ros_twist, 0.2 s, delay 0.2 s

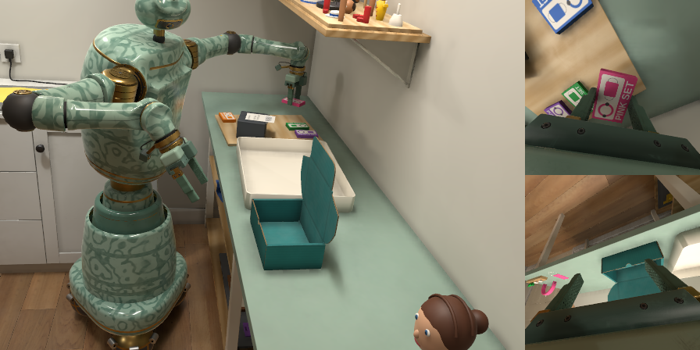R 425 -423 170, 58 3 -81, -17 98 -9, 110. L 464 617 102, 1 0 -100, 30 95 0, 55. Base. Camera 817 -1500 784, -19 88 -44, 96 26 10

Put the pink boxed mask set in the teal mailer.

right_twist: {linear: {x: 0.000, y: 0.000, z: 0.000}, angular: {x: 0.00, y: 0.00, z: 0.00}}
right_gripper: {position: 0.110}
left_twist: {linear: {x: -0.001, y: 0.000, z: 0.031}, angular: {x: 0.00, y: 0.00, z: 0.00}}
left_gripper: {position: 0.052}
cmd_vel: {linear: {x: 0.000, y: 0.000}, angular: {z: 0.00}}
